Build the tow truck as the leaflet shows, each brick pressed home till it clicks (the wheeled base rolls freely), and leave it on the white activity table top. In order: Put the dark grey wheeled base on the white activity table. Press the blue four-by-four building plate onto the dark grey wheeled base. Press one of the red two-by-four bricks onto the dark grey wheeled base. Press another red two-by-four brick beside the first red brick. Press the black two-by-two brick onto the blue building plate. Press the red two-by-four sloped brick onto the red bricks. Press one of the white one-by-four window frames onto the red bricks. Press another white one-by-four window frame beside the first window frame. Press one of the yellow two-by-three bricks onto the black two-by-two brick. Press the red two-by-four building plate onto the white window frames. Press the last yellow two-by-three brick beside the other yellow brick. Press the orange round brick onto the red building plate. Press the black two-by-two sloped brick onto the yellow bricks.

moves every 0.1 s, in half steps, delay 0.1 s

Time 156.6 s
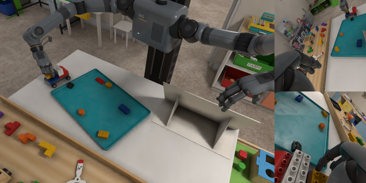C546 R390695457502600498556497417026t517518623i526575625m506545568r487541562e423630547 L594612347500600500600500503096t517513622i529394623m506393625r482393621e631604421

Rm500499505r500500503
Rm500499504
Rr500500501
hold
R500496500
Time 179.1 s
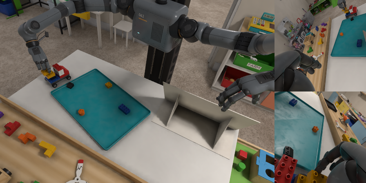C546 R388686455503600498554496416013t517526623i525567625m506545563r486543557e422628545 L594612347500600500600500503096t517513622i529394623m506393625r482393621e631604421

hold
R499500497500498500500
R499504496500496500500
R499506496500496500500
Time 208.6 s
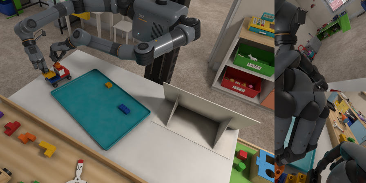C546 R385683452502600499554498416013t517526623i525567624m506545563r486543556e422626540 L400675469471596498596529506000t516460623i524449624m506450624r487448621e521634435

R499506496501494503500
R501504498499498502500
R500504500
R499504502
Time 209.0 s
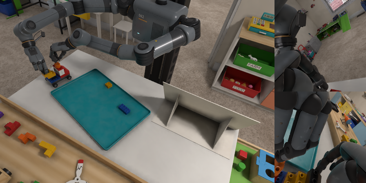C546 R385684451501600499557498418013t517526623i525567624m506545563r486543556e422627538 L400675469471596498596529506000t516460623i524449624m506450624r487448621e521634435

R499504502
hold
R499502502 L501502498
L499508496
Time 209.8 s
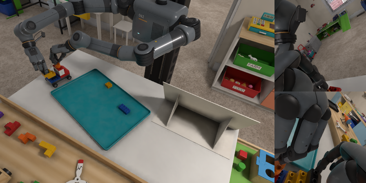C546 R385685451501600499557498418013t517527623i525567624m506545563r486543556e422627539 L400678468471596498596529506000t516460623i524449624m506450624r487448621e521636435

L500516500
L500516500500500500500t501488496i499507497m500503498
Lt503480492i499513495m500506497
Lt504476489i499515493m500507496
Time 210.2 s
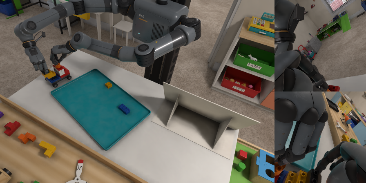C546 R385685451501600499557498418013t516527623i525567624m506545563r486543556e422628538 L400679468470595498595530505000t516457622i524448624m506450624r487448621e521637436

Lt504478489
Lt503481491i499517493r500504500
Lt504481491i499518493
Lt504480490i498519492m500508496
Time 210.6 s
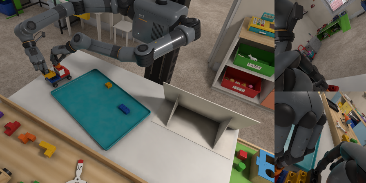C546 R385685451501600499557498418013t516527623i525567624m506545563r486543556e422628539 L400679468470595498595530505000t516455621i524448625m506450624r487450621e521637436

Lt504479490i499516492m500507496r500498500
hold
L499510497e500496500
R498506499 L499512496i498519492m500508496r500503500e496490499
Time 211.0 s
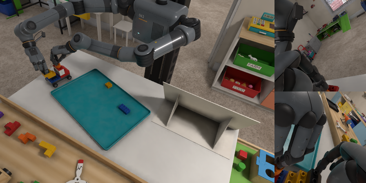C546 R385685451501600499557498418013t516527623i525567624m506545563r486543556e422628539 L400680468470595498595530505000t516454621i524448625m506449624r487449621e521637436

R498508499 L497512495e498490499
R498512499 Li499517492m500508496r500499500e498488499
R498516499 L498514493i499515492
R498518499 L496514492
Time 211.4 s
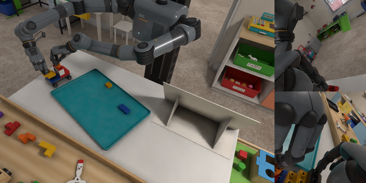C546 R385685451501600498557498418013t516527623i525567624m506545563r486543556e422628538 L400679468470595498595530505000t515455621i524449625m506449624r487450621e521634436

R500520500 Li498518492r500503500
R500522500
Li499517493r500499500
Li499515492r500498499
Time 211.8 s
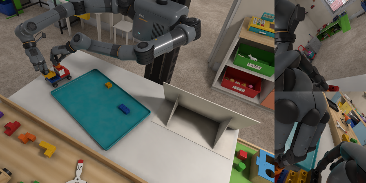C546 R385686451500600498557498418013t516527623i525567624m506545563r486543556e422628538 L400679468470595498595530505000t515454621i524449625m506449624r487451622e521634436

hold
hold
R500512500 Li498519492r500504500
R500508500 L497512495
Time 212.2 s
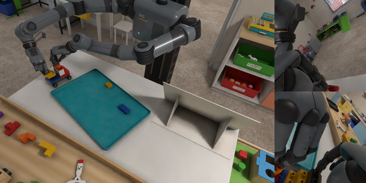C546 R385686451500600498557498418013t516527623i525567624m506545563r486543556e422628538 L400680468470595498595530505000t515454621i524449624m506449624r487449621e521634436

R500504500 L499510496i499516493r500499500
R500502500t505520494i498481494 L501508498
Rt501507499i499493499 L499504497i499514493m500507496
R500502500t500499500i500501500 L499500497i499515493m500508496r500499500
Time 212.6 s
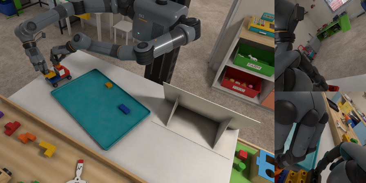C546 R385685451501600499557498418013t516526623i525567624m506545563r486543556e422628539 L400679468470595498595530505000t515454621i524449625m506449625r487449621e521634435

Rt500499500i500501500 L499496497
Rt500498500i500502500 L499492497
Ri500502500
Rt501493500i501505500m500500502r500499502
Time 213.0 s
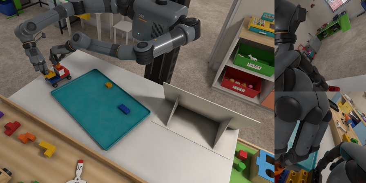C546 R385686451501600499557498418017t516524623i526570625m506545563r486543556e422628539 L399678468471596498595529506000t515454621i524449625m506449625r487448621e521633435

Ri501506500m500500506r500499505
Ri500504500m500498507r500499505
Ri500501500m500499507r500499505
Rm500500506r500499505
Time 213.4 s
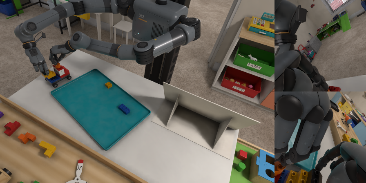C546 R385686451501600499557498418025t516518623i526575625m506543569r487542561e422628539 L400678468471596498595529506000t515454621i524449625m506449625r487448621e521633435

R500498500r500499505 L501500503t504486494i499511495m500506497
Lt502494497i500506497m500503498
Rm500500501 Lt501502500i500501499m500501500
Lt501503500i500501500m500499500
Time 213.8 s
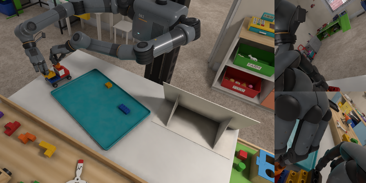C546 R385686451501600499557498418026t516517623i526575625m506544574r487541566e422628539 L400678468471596498595529505000t515455622i524448625m506449625r487448621e521633435

Li500501500
hold
R500492500 L500494500
R500480500 L502482501m500501500
R499460502 L509466499t500503501i500497501m500498501r500497501
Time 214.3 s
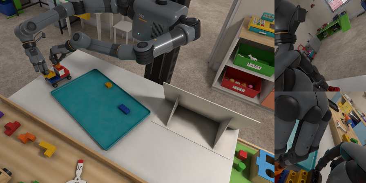C546 R385685451501600499557498418025t516517623i526575625m506544574r487541566e422628539 L400678468471596498595529505000t515458622i524448625m506448625r487448621e521633435

R498440506 L520454496t500516502i501490501m500488501r499488502e510470474
R487434521t500494500i500506500 L535444494t499531502i503469503m500471502r498477501
R471440546t500491500i501509500 L549436492t500531500i503469500m500470500r498474500
R457448566 L551436491i502478499m500479499r498482499
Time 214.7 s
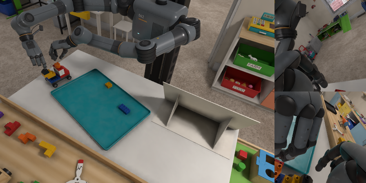C546 R383674454501600499557499418027t516517623i526576625m506544574r487541566e422624541 L404668468470595498595530506018t515471624i525437627m506436626r486438622e523628430

R450456573e499472516 L547442491t501510499i501490497m500490498r499490499
R451460571 L538452493t501503500i500497498r499493499
R455462566 L529466494
R465470552 L516482496
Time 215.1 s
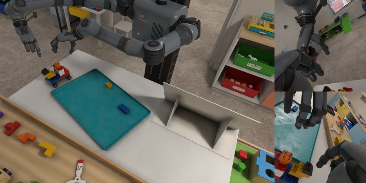C546 R373663469501600498557498418038t516509623i527584625m506544574r487541566e422618545 L414656466470595498595530506061t516492623i527415625m506415625r484418621e530622421

R474480536 L507494498t501499501m500501500
R485490521
R495496509 L500500500
hold
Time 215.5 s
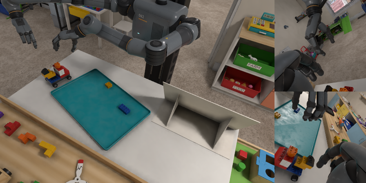C546 R367658477501600498557498418039t516509623i527584625m506544574r487541566e422617545 L416653465470596498595530505061t517492624i527415625m506415625r484415621e532621420

hold
R501500498
hold
hold
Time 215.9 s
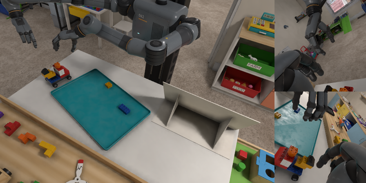C546 R367658477501600499557498418039t516509623i527584625m506544574r487541566e422616545 L416653465471596498595529505060t517491624i527415625m506415625r484415621e531621420

hold
hold
hold
hold
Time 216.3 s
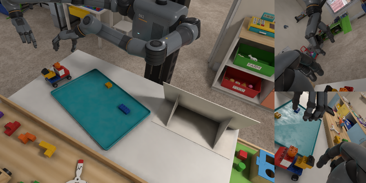C546 R367658477501600499557498418039t516509623i527584625m506544574r487541566e422616545 L416653465471596498595529505060t517491624i527415625m506415625r484415621e531621420

hold
hold
hold
hold
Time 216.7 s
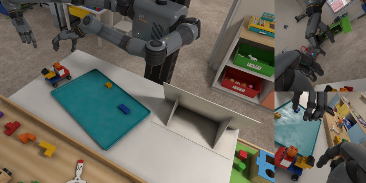C546 R367658477501600499557498418039t516509623i527584625m506544574r487541566e422616545 L416653465471596498595529505060t517491624i527415625m506415625r484415621e531621420

done
